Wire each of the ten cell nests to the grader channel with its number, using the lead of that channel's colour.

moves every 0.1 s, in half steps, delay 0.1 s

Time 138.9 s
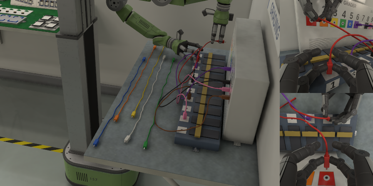C533 R594663614496600501521500598023t519481647i518520647m482511645r482490645e521602596 L576687623573501431431497427023t518520647i518481647m482497645r482519645e471639682

hold
hold
R495498499
hold
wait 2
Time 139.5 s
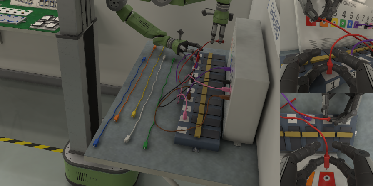C533 R594663614496600500521500598023t519481647i518520647m482511645r482490645e521602596 L576687623573501431431497427023t518520647i518481647m482497645r482519645e471639682

R508498498 Lm500529481r500468484
R518498495 Lm500501500r500499500
R524498493502500499500 L497498499t500501500i500499500m500499500r500501500
R522500494 Lt500502500i500498500r500501500
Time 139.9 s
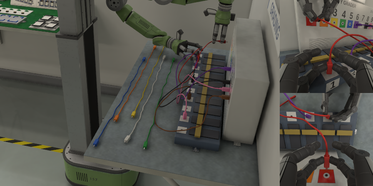C533 R597663614496600501521500598023t519481647i518520647m482511645r482490645e523601597 L576687623573501431431497427023t518520647i518481647m482496646r482521646e471639682

R519498494 Lt500503500i500497500m500499499r500501500
R514498492 Lt500504500i500496500m500499500r500501500
R510498494 Lt500502500i500498500m500498500r500502500
R507498496 Lt500499500i500500499
